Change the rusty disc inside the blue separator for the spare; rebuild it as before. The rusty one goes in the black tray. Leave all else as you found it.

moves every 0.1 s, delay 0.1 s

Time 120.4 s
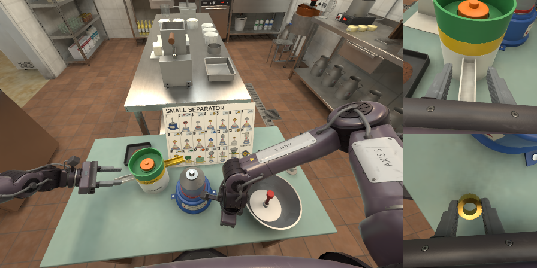C549 R525670293500600500512500599031e585563308 L420649324582550529534500406048e372559242

R497465502500452500500e494466504
R496470503500447500500e494468502
R495473503500446500500e493472501
R495474503500446500500e493473499
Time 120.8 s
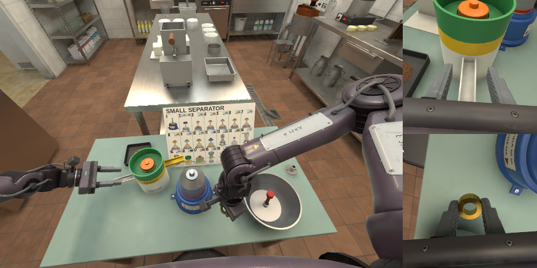C549 R522654295500600500435500576031e583546309 L420650324582550529534500406048e372559243

R494473504500446500500e493473498
R493474505500447500500e492474497
R491475506500446500500e492475497
R490476507500446500500e490475496
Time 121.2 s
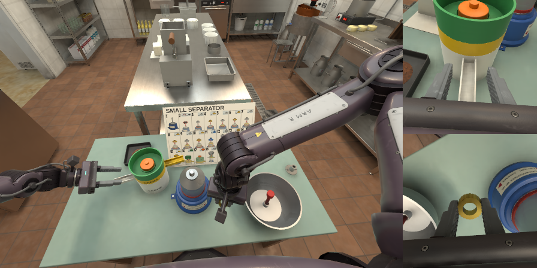C549 R520644297500600500401500514031e581536309 L420649324582550529534500406048e372559242

R490476508500446500500
R489476508500446500500
R488477509500446500500
R487479510500446500500e487478494
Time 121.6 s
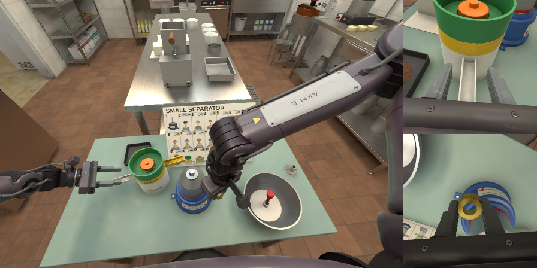C549 R514632301500600500430500429031e576523306 L421649324582550529534500406048e372559242

R486480510500447501500e486479493
R485481511500447501500e486481493
R484482512500446500500
R483485513500446500500
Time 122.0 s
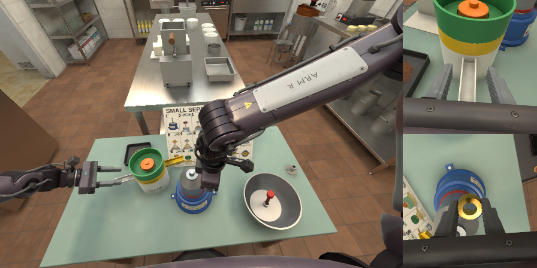C549 R508625306500600500494500400031e572516303 L421649324582550529534500406048e372559243

R481487514500446501500
R480491514500446501500e475487494
R480495514500447500500
R483501513501450500500
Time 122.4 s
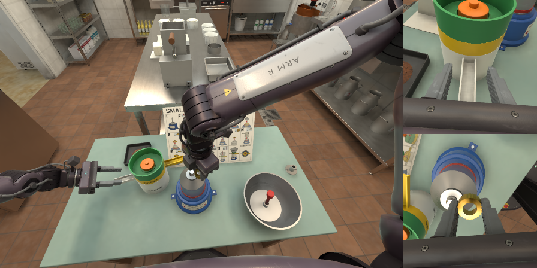C549 R497620313500600499576500435031e560508300 L421649324582550529534500406048e372559242

R486506511500456501500
R492507506500468500500
R498506502500480500500
R500503500501490501500
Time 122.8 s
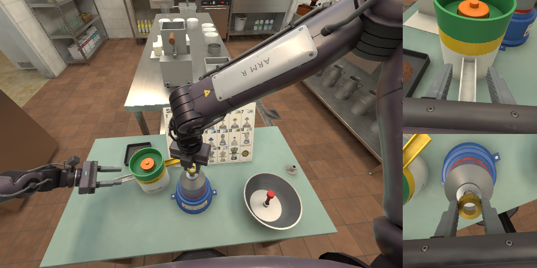C549 R493623316500600499597499477031e554508299 L421649324582550529534500406048e372559242

R501501499
R502500499500500500500
hold
R501499499
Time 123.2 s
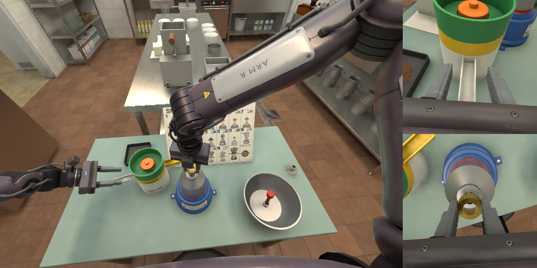C549 R493624317500600499598500482031e553508300 L421649324582550529534500406048e372559242

hold
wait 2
R501499498
hold
hold
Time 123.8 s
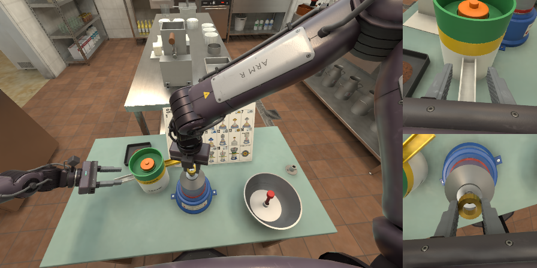C549 R493624316500600499598500482031e553508299 L421649324582550529534500406048e372559242

hold
R501502499
R501506499501499500500
R501508499
R502508498500500500500
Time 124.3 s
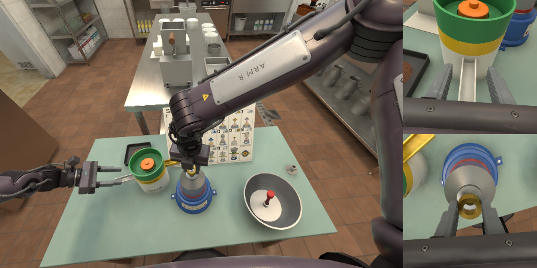C549 R493626316500600500599500483031e552509300 L421649324582550529534500406048e372559242

R502507499
R501505499
R501503499
R501502498
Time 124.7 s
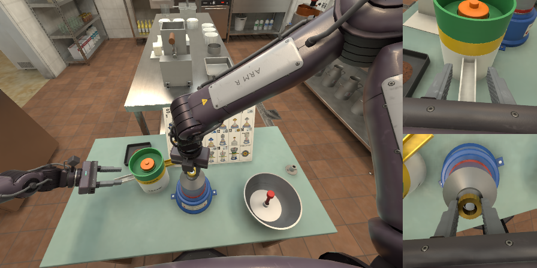C549 R493629316500600500598500483031e551511301 L421649324582550529534500406048e372559242

hold
hold
R501500498500509500500
R501500498500520500500
R501501498500536500500
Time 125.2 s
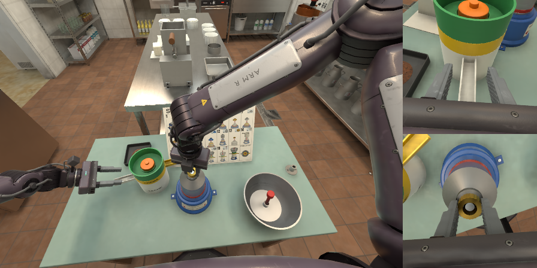C549 R493629316500600500596500473031e551511301 L421649324582550529534500406048e372559242

R501501498500551500500
R501501498500557500500e507515509
R501501498500558500500
R501501498500559500500
